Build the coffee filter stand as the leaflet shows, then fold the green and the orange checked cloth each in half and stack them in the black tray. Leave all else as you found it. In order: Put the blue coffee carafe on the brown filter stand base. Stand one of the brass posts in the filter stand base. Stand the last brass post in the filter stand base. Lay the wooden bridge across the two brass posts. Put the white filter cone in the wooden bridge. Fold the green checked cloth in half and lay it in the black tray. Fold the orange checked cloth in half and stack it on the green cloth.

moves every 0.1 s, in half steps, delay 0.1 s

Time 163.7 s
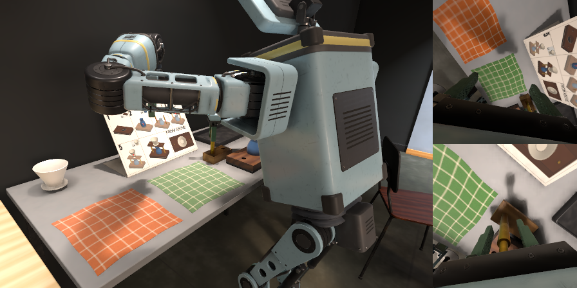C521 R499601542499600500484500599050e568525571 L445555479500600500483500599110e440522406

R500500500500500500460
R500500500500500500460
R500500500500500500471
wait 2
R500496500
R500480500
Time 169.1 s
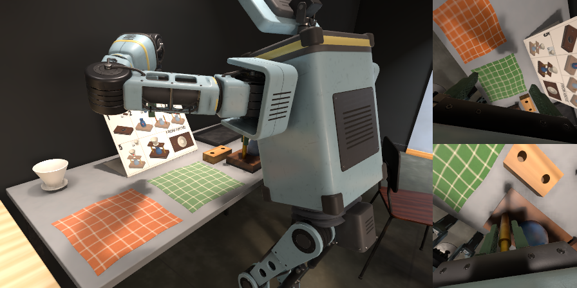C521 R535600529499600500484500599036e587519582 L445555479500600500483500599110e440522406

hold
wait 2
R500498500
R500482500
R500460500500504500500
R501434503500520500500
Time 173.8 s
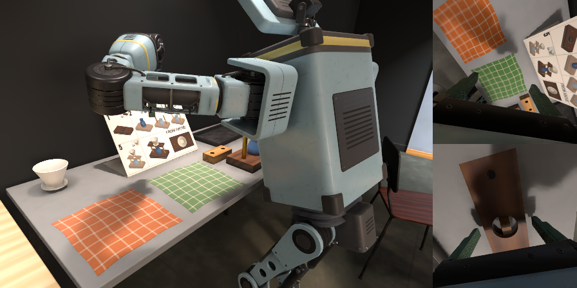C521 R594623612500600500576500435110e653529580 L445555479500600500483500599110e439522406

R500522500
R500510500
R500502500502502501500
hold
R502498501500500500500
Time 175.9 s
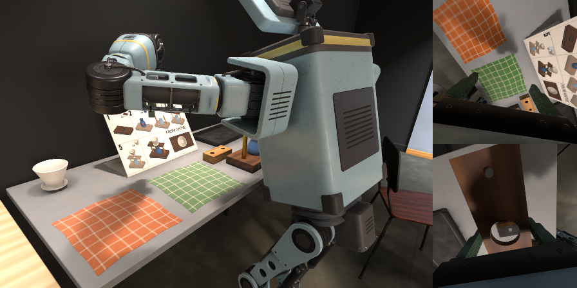C521 R589599608500600501575501434089e657523578 L445555479500600500483500599110e440522405

R457414464498500499500
R444432455
R430456444
R422476437
R419488434e431476521
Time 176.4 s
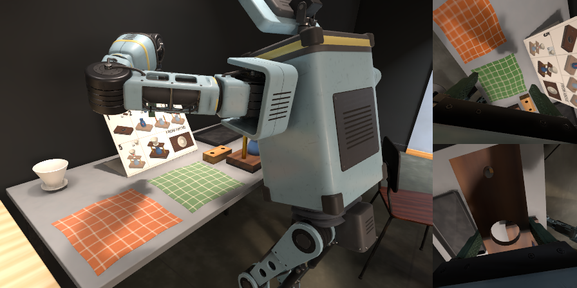C521 R576579597500600501575500434089e650515581 L445555479500600500483500599110e440522406

R419494434e424474518
R417496433e418478516
R419498434e413484512
R419500434e413484508
R419502434e408486502
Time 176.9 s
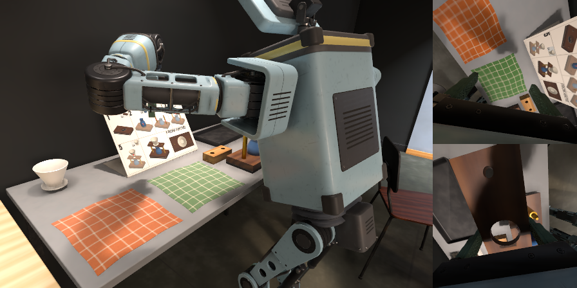C521 R554577579501600501575500434089e629510585 L445555479500600500483500599110e439522406

R419506434e408490498
R422510437e405496493
R427512441498498499500e413498489
R441510450
R457506464
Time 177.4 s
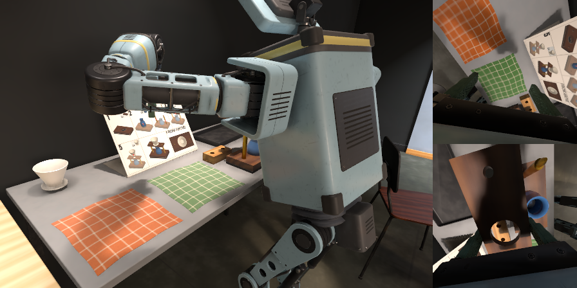C521 R532579562501600500576499435089e604507584 L445555479500600500483500599110e439522406

R477504481
hold
R498500499
hold
hold
R517498495
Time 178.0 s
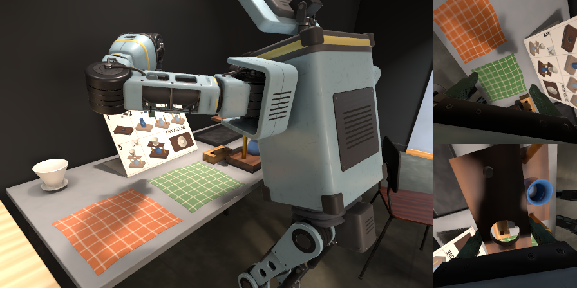C521 R526580557501600500576499435089e596508583 L445555479500600500483500599110e440522406

R538498488
R563500482
R584500476
R590500474
R583502474e564494505
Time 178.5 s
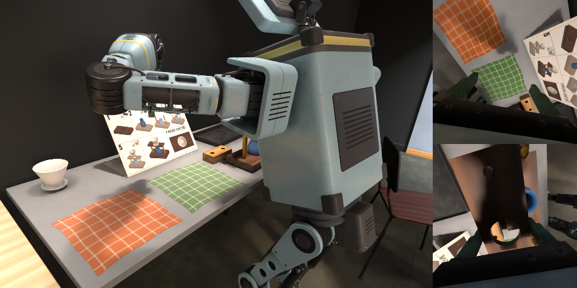C521 R539580553500600500576500435089e607507585 L445555479500600500483500599110e440522406

R560512480
R534526488
R514532496
R504532499
R502528501
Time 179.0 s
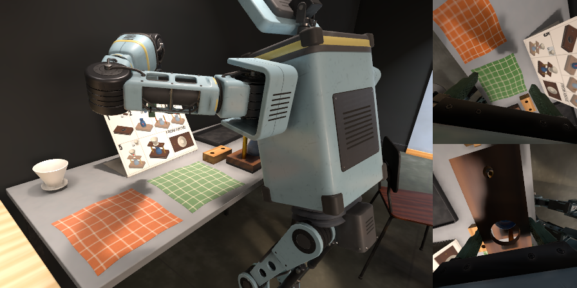C521 R552585549501600500576500435089e616509586 L445555479500600500483500599110e439522406

R500526500
R500516500
R500506500
hold
R500500500
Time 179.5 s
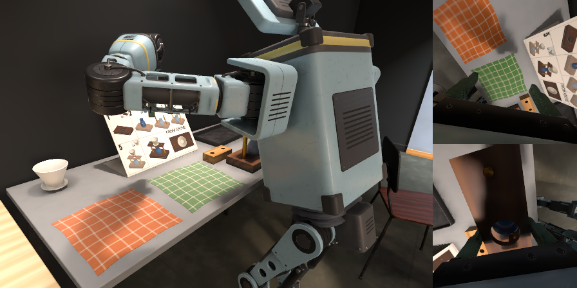C521 R553591549501600500576500435089e615512587 L445555479500600500483500599110e439522406

R500500500500500500521 L500500500500500500460
L486508497502494501460
L468518495503488503460
L444532491506480506500
R498498499 L426542487510472508500
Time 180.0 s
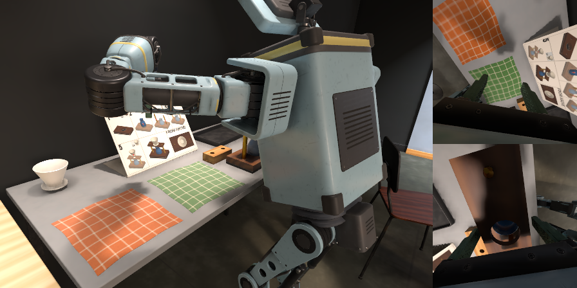C521 R553591549501600500576500435110e615512587 L441557478498600501477498597064e440523404

R500484500 L414548485512466508500
R500464500 L410550486511464510500
R503442510e520464492 L410552486511466510500
R509426522 L408552485511466510500
R519424543 L408550483511464510500
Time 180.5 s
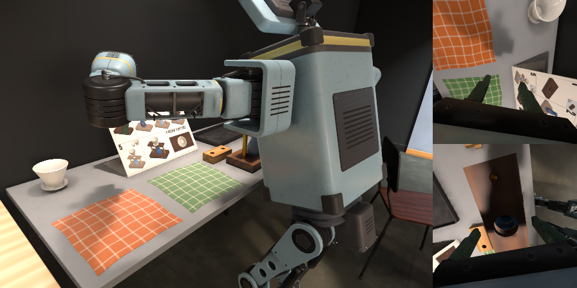C521 R553581550500600500576500435110e618508586 L417571474488599509449486585060e442527396

R530434561500500500500 L408554483511464510500
R532438572 L408552485511464510500
R533440575 L408550485511464510500
R532444572 L408550485513466511500
R530446567e545490486 L408552485513466511500
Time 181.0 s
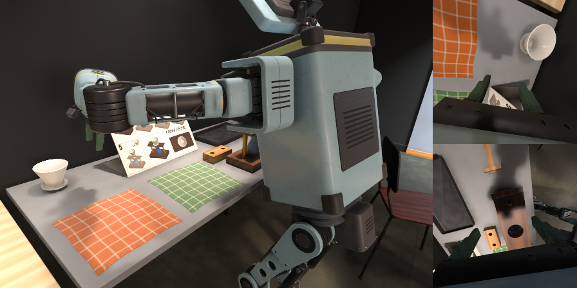C521 R561563568500600500576500435110e635504583 L392585470476596513426473561060e443530395

R524458553e531492490 L412550486511466510500e492512523
R519468538 L416546486509468510500
R509482522502500501500 L429532490510474508500
R503494510 L449528493506480506500
L472516496505488504500
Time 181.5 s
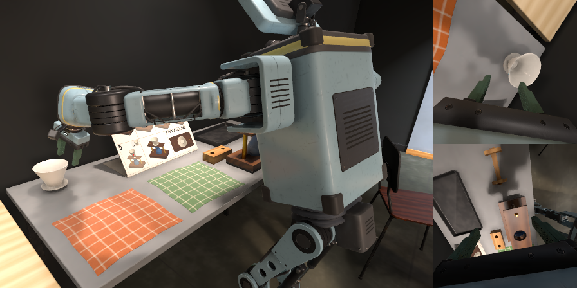C521 R566554579500600500576500435110e643504581 L371597466465593514414463536060e441534401

hold
hold
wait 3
L499500502
hold
hold
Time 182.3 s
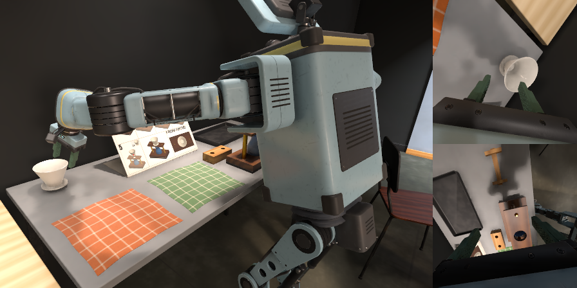C521 R566554579500600501576500435110e643504581 L368598466464592514414461532060e440535403

hold
L491520501499500502470
L482540502
L475558504
L472564507
L478556507
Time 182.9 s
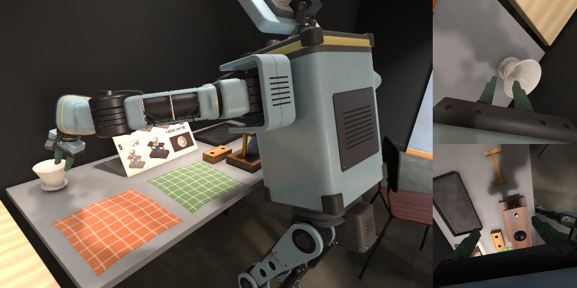C521 R566554579500600501576500435110e643504581 L365606466463592514414461532030e440538407

L485540507
L490520503
hold
hold
hold
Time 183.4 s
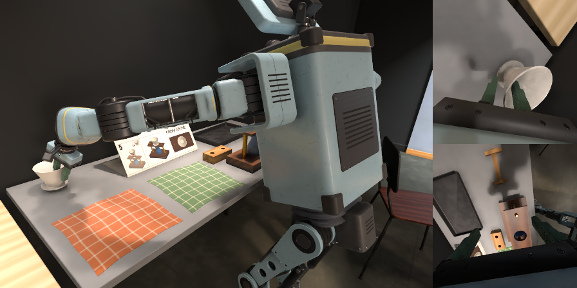C521 R566554579500600501576501435110e643504581 L361615468463592514414461533030e439543414

L500500500500500500470
hold
hold
hold
hold
hold
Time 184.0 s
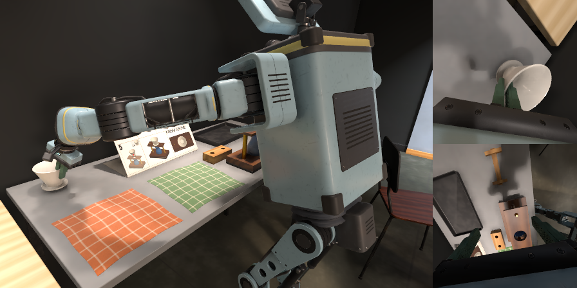C521 R566554579500600501576500435110e643504581 L361615468463592514414460533005e439543414

R501500503 L502498501
R516500514 L502478501
R534500529 L506454502
R556500547 L523428512500510500500
R573500559 L543418521500522500500
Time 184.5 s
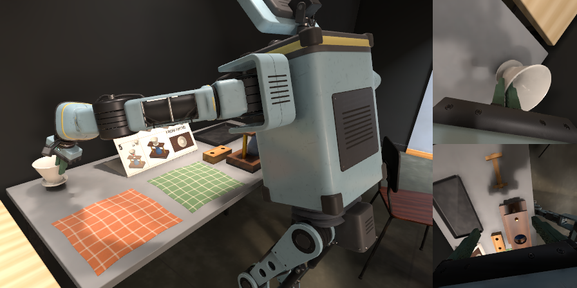C521 R571554583500600501576500435110e647505580 L362609468464592514414461533004e439541413

R581500564e559528476 L557412526502528501500
R581500566e553524476 L562412528502530501500
R575500564e546524478 L564414529500530500500
R571502558e536522481 L564414531500530500500
R556502547501500498500 L564412531500532500500
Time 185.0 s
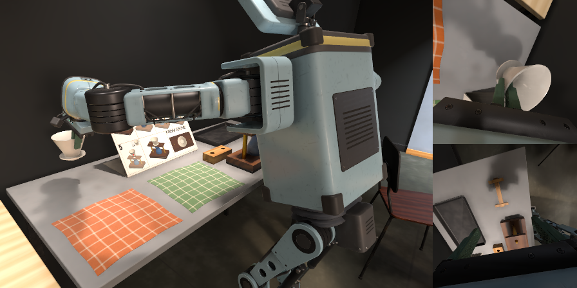C521 R592554600500600500576500435110e662513574 L378586475468592523426461555004e441533401

R539502533 L565412531500532500500
R519500517 L566414529500532500500
L566414529502530501500
L565420531502530501500
R500500500 L565432531500530500500
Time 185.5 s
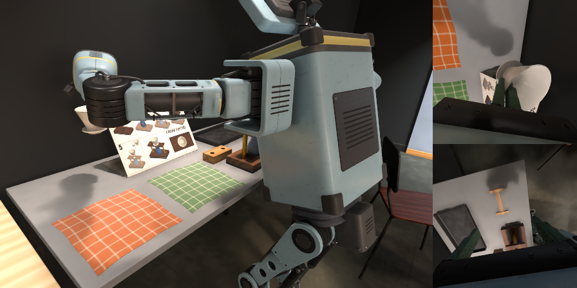C521 R599554606500600500576500435110e666516572 L395563483476592531445461573004e442527398

L560456527500524500500e498484506
L552478522500516500500
L552492522501514498500
L558498527503516499500
L572504531502520501500
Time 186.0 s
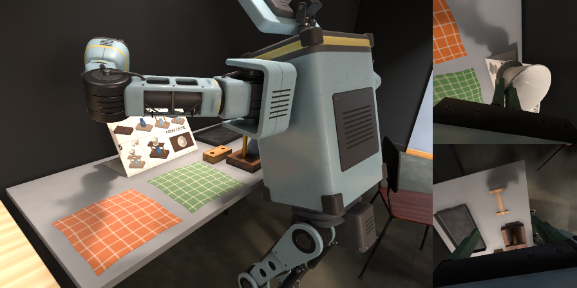C521 R599554606500600500576500435110e666516572 L411555490483592535459461583004e441524399

L587504536500528500500
L598502542500532500500
L601504544500530500500
L603506544500530500500e491498531
L604506542501532498500e491494537
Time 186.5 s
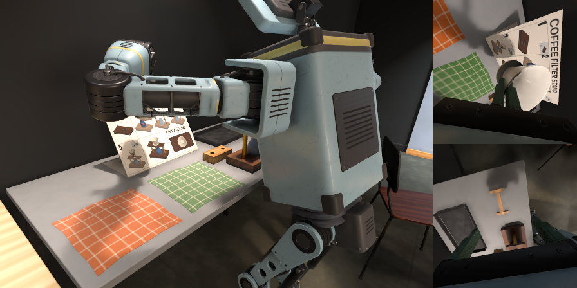C521 R599554606500600500576500435110e666516572 L436556500492592538482461591004e440525404

L604504542503530499500e492494542
L604504542502530501500
L602502542500530500500
L602506542501530498500
L603506544501532498500
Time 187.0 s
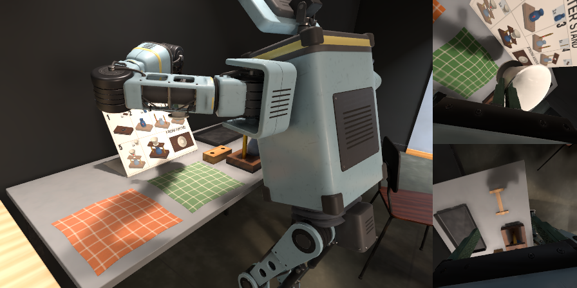C521 R599555606500600500576500435110e666516572 L464558512503592538509461592004e438524418

L604504542502532501500
L604504542502530501500e507496583
L602504542501530498500e511496584
L602504542501530498500e518496589
L603506540500530500500e524500591
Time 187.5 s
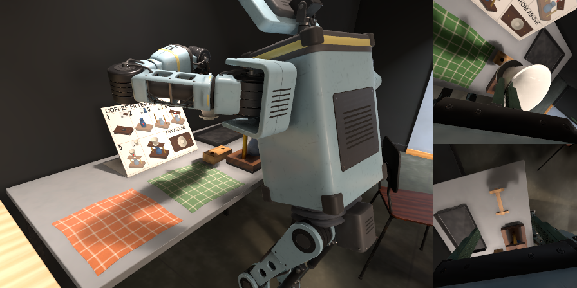C521 R599555606501600500576500435110e666516572 L492560523514592536535461585004e439524440

L605502540502530501500e531498593
L603506540503530499500e537502589
L600504541501532498500e542502587
L601504539501532498500e549502585
L597508538502530501500e553504580
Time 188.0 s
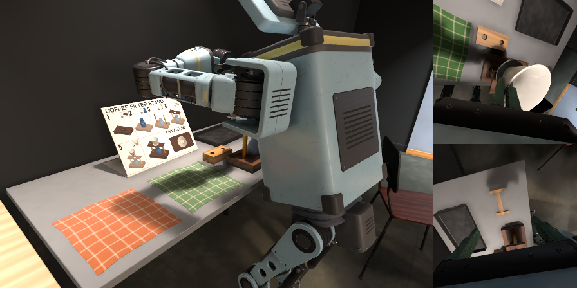C521 R599554606500600500576500435110e666516572 L520561534524592530558461571004e448524466

L591510536502528501500e557506575
L582512533501524498500e550508562
L569516526501520498500e545510547
L545522516503518499500e530514529
L523528508503514499500
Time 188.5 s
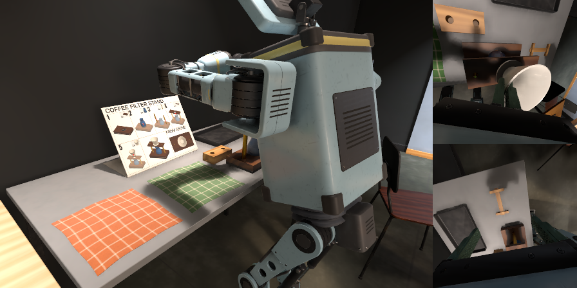C521 R599554606500600500576500435110e666516572 L543565543530592524573461556004e463526485

L508522503
hold
hold
hold
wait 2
L498502499
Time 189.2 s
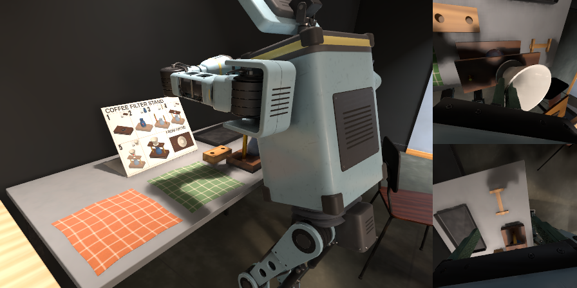C521 R599555606500600500576500435110e666516572 L544569543532592523576461552004e465528486

L496504501
L494508500
L494508500
L496510501
L497510501
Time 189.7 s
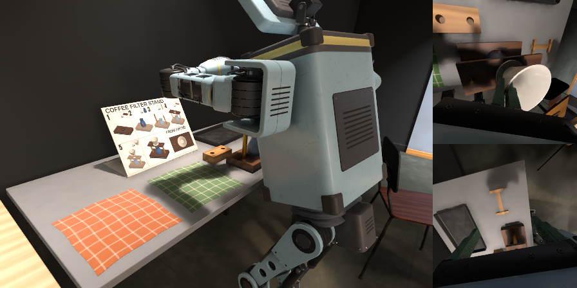C521 R599555606500600500576500435110e666516572 L543571543532592523576461552004e464529486

L500510500
L500508500
L500510500
L500510500
L500510500
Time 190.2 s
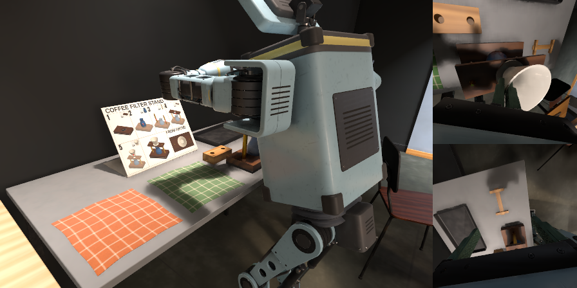C521 R599555606500600500576500435110e666516572 L543574544532592523576461552004e464531485

L501512498
L500498500500500500500
hold
hold
hold
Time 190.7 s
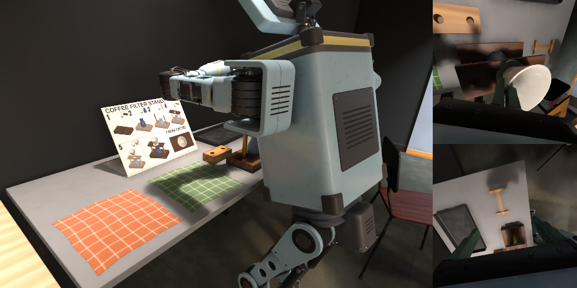C521 R599555606500600500576500435110e666516572 L543574544532592523575460552004e464531485

hold
hold
R500500500500500500460 L500500500500500500540
R500500500500500500460
R500500500500500500460
R500500500500500500460
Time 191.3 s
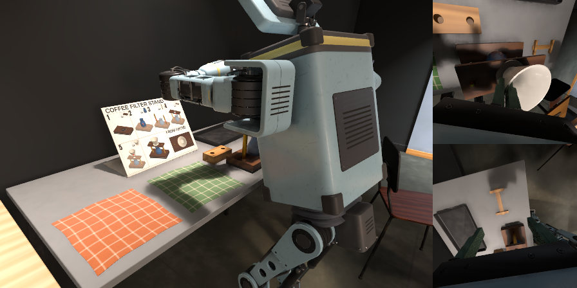C521 R599554606500600500576500435086e666516572 L543574544532592523576461552006e464531485

R500500500500500500466
hold
hold
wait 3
L499492497
L492472493
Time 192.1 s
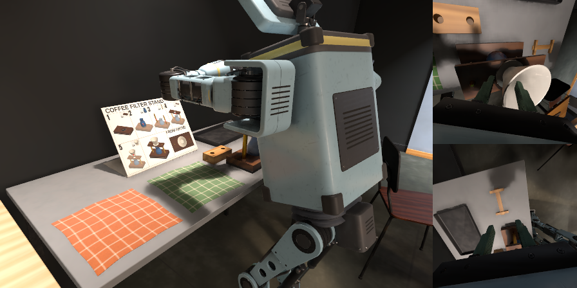C521 R599554606500600500576500435044e666516572 L543574544532592523576460552044e464531485

R495500496 L485452488
R479500482 L481440487497498501500
R459502467 L481440487496494501500
R437504449500502500500 L481450487496488501500
R424504438 L478470484496482501500
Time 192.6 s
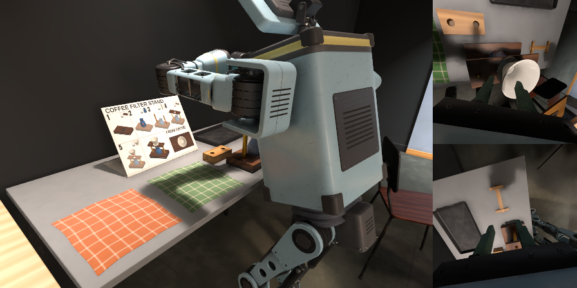C521 R594555602500600500576500435044e664515573 L539562541531592523574461554044e461524483

R417504433e448470522 L464496477494472500500
R415504433e437462523 L445518464489462501500
R412504429500502500500 L426534451487456500500
R414504430 L416542443487454500500
R415506428497502501500 L413544440487454502500
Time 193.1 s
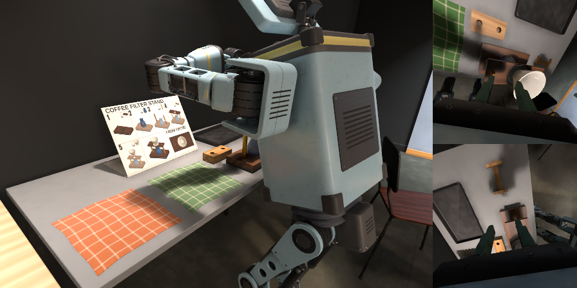C521 R572556585501600501575500434044e649506580 L527562533524594524555467576044e453523474

R414504430 L413542440487454502500e456510419
R415504433e408468508 L413542440487454502500e461510417
R416504431500502500500e404470503 L413542440487454502500e466514414
R416504431e399476497 L411544439487454502500e471516412
R416506431499502502500e400480491 L413544440487454500500e478514410
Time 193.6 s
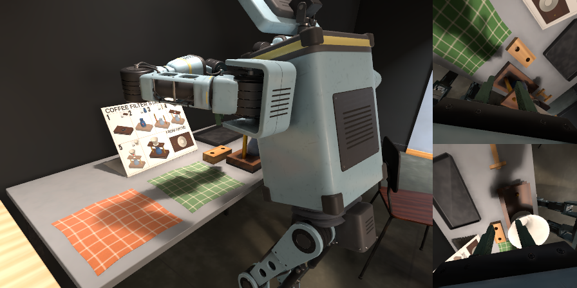C521 R549557566501600501574500433044e624499583 L503574516513597521517477596044e442527451

R416510431e399484486 L413544438487454500500
R418514431499502502500e399490480 L413542438487454502500
R421530435e400500478 L413542438487454502500
R424542440 L413542440487454502500
R429556443500502500500 L413542438487454502500
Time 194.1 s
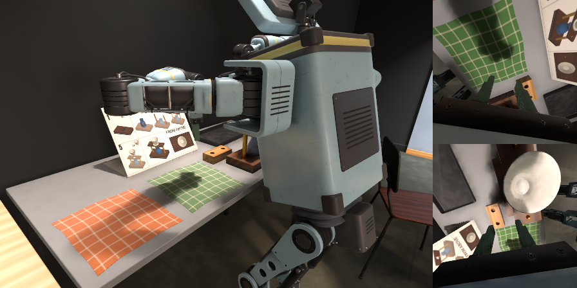C521 R526561547500600500573500431044e596495579 L479585500505599513474489596044e437531427

R434566447 L415540439487454502500e508502429
R437574449499502502500 L419540440487456502500e510500436
R439574451 L427536447489460501500e509502448
R440578452 L444530459491470501500e507504462
R440574452500502500500 L463518472495480502500
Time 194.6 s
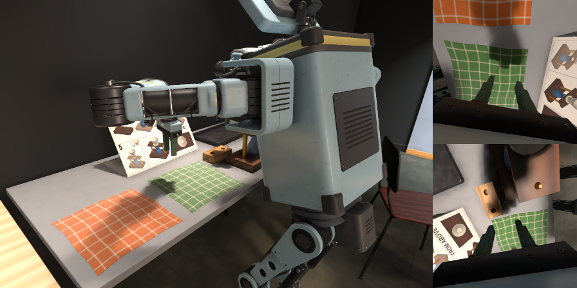C521 R508579533500600500572500430044e572504570 L457596483501600502437499577044e439533408

R442570454 L481506487497490501500
R449566459
R460550469499502502500
R473532480
R488514492
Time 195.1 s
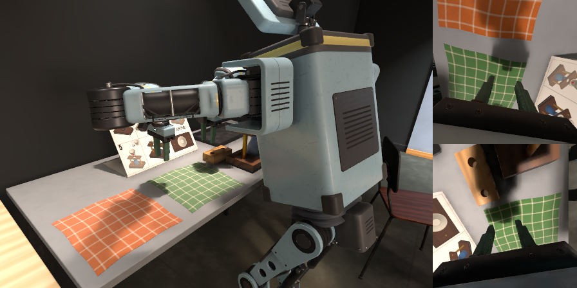C521 R493597521501600500571499429044e555517559 L452599480501600500430501571044e440533405

R497504497
hold
hold
Re499492497
Re496470488
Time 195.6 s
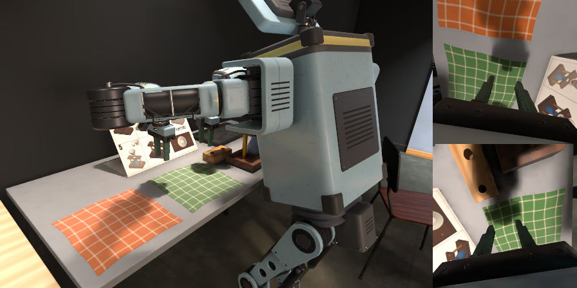C521 R492599520500600500570500429044e554518558 L452599480501600500430501571044e440533405

Re491452478
Re489448471
Re492450470
Re491450465 L500500500
hold
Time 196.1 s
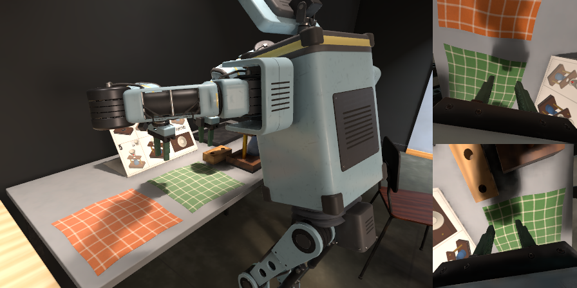C521 R492599520500600500570500429044e552507552 L452599480501600500430501571044e440533405

hold
hold
hold
hold
R510518491 L510518489
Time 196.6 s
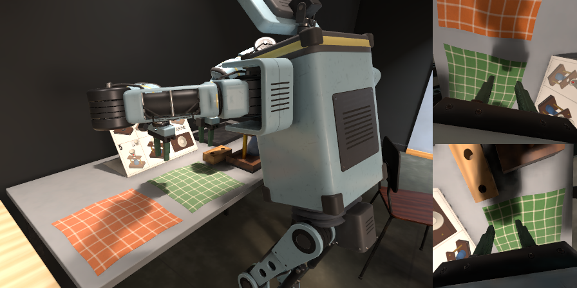C521 R492599520500600500570500429044e551504549 L452599480501600500430501571044e440533405

R522540478e497526508 L522540478
R535562466e498550518 L535562468
R543574462e498570523 L541574461
R543582462502502501500e499582521 L542584459
R535578466e500582513 L535580466501500503500
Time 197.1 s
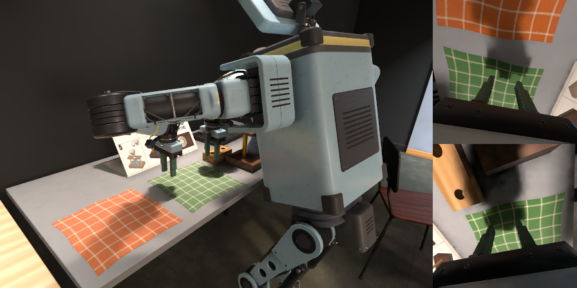C521 R500613512500600500570500429044e550514552 L460613472501600499430501571044e441537401

R522568478e500570506 L522568478
R509550493e500548500 L509548493
R502528501e501522498 L503528499
hold
hold
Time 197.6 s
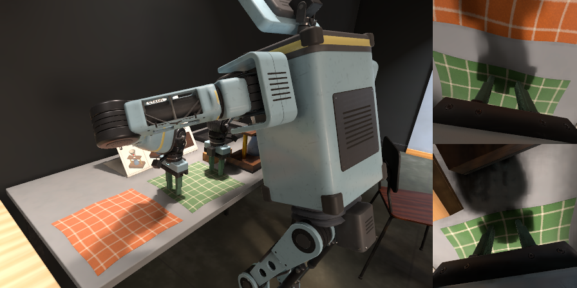C521 R504627509500600501570501428044e550529553 L464627468500600500430500571044e442542401

hold
hold
hold
L498498499
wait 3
R500502500 L500502500
R500504500 L500504500
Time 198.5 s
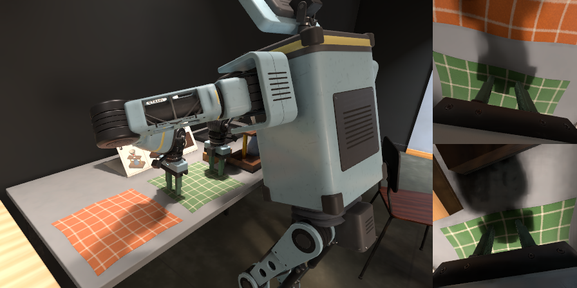C521 R504627509500600501570501428044e550529553 L464627468499600500430500571044e442542401

R500506500 L500506500
R500506500 L500508500
R500506500 L500508500
R500506500 L500508500
R500506500 L500508500500500500497
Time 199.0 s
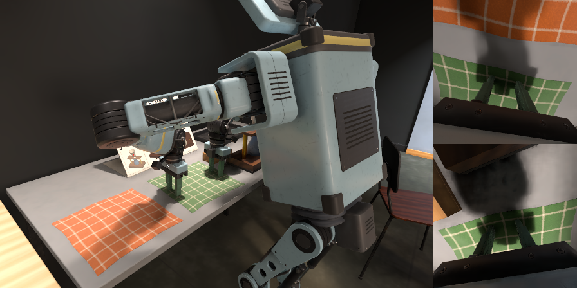C521 R504628509500600501570501428044e550530553 L464628468499600500430500571044e442542401

R500508500 L500508500500500500496
hold
R500506500 L499506502503500499503
hold
L500506500500500500500
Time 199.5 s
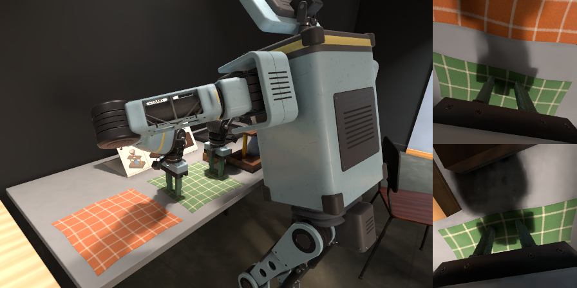C521 R504628509500600501570500428044e550530553 L464628468500600500430500571044e442542401

hold
hold
hold
hold
R500506500500500500493 L500506500500500500493
hold
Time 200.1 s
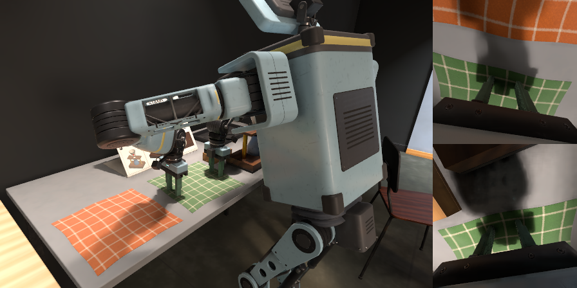C521 R504628509500600501570500428044e550530553 L464628468500600499430500571043e442542402

L500506500503500499493
R499506502499500502493
L498506499500500500493
R499506504500500500493
L497506501500500500493
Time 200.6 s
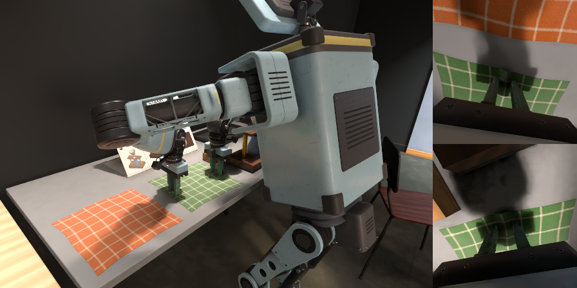C521 R504628508500600500570500428026e550530553 L464628468500600500430500571025e442542401

R499506502502500501493
L500506500500500500493
R499506502500500500493
L501506498500500500496
R499506504500500500496
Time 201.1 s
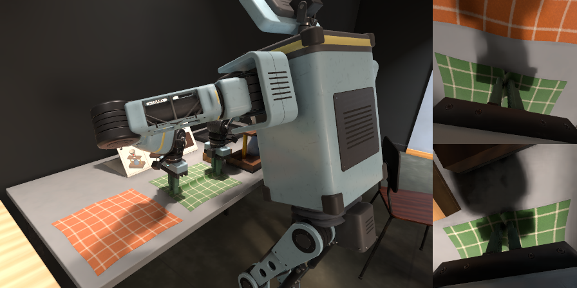C521 R504628508500600500570500428012e550530553 L464628469499600500430499571007e442542401

L501506496498500499497
R499506502500500500497
hold
R499506502502500501497
L501506498498500499497
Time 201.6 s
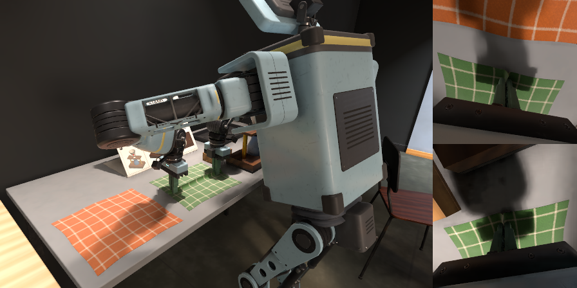C521 R504628508500600500570500428002e550530553 L464628469499600500430499571002e442542401

R499506502500500500500
R499506502500500500504
L501506496500500500504
hold
hold
